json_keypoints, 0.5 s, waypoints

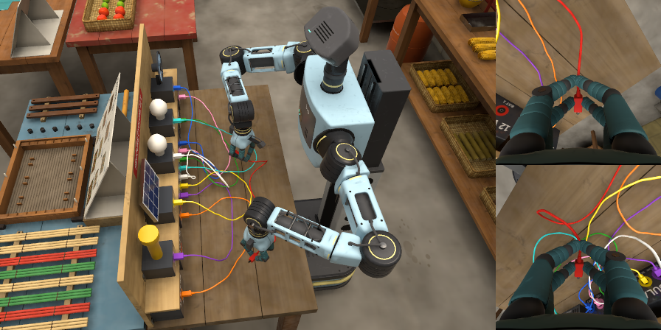R 324 -17 118, 0 0 -100, 67 74 0, 0, tips 19 -3 131, 19 7 132, -19 12 131, -19 -11 130. L 315 365 122, 0 0 -100, -71 70 0, 0, tips 19 1 130, 19 -7 133, -19 -11 130, -19 11 130. Base. Camera 399 893 1229, -6 -61 -79, -99 11 0
{"right": {"points": [323.4, -17.4, 237.7, 317.0, -24.8, 117.7, 330.3, -9.9, 117.7], "thumb": [19.0, -2.9, 131.4], "index": [18.6, 6.5, 131.8], "middle": [-18.6, 12.2, 130.7], "ring": [-18.6, -10.6, 130.5]}, "left": {"points": [315.1, 365.5, 242.0, 307.8, 372.1, 122.0, 322.0, 358.0, 122.1], "thumb": [19.0, 1.1, 130.0], "index": [18.6, -7.1, 132.8], "middle": [-18.6, -11.5, 130.4], "ring": [-18.6, 11.3, 130.2]}, "base": [0.0, 0.0, 0.000]}

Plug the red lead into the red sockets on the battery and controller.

{"right": {"points": [322.8, -18.2, 237.9, 316.5, -25.4, 117.9, 329.9, -10.5, 118.0], "thumb": [18.8, 32.6, 102.3], "index": [18.6, -40.8, 83.5], "middle": [-18.6, -33.8, 88.0], "ring": [-18.6, 34.3, 88.0]}, "left": {"points": [314.5, 364.7, 242.6, 307.3, 371.4, 122.6, 321.5, 357.3, 122.6], "thumb": [18.6, -32.3, 102.0], "index": [18.6, 41.3, 81.5], "middle": [-18.6, 34.0, 88.8], "ring": [-18.6, -33.8, 88.7]}, "base": [23.8, 62.3, 0.002]}
